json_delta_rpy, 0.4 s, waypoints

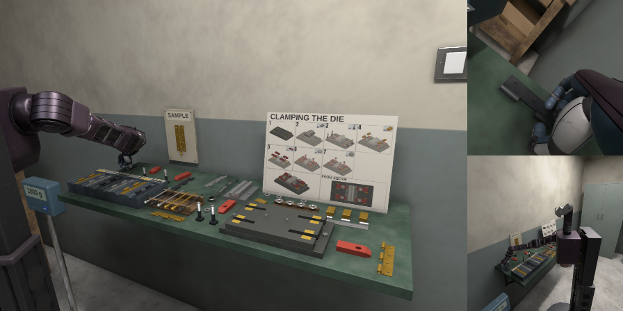R 635 -126 5, 2 3 -100, 57 82 4, 12, tips 15 22 91, 14 57 92, 5 36 62, -8 34 55, -18 33 50. Base. Camera -742 -631 469, 96 -2 -29, -3 -100 -5

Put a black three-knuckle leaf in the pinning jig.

{"arm": {"position": {"x": -0.1, "y": 0.0, "z": -8.9}, "rotation": {"roll": 0.0, "pitch": 0.0, "yaw": -0.1}, "grip": 0.14, "thumb": {"thumb_x": 0.1, "thumb_y": 0.1, "thumb_z": 0.0}, "index": {"index_x": -0.7, "index_y": 0.0, "index_z": -0.1}, "middle": {"middle_x": 0.0, "middle_y": -0.2, "middle_z": -0.3}, "ring": {"ring_x": 0.0, "ring_y": 0.3, "ring_z": -0.5}, "little": {"little_x": 0.6, "little_y": 0.0, "little_z": -0.8}}, "base": {"forward": -0.1, "left": -0.2, "turn_left": 0.0}}
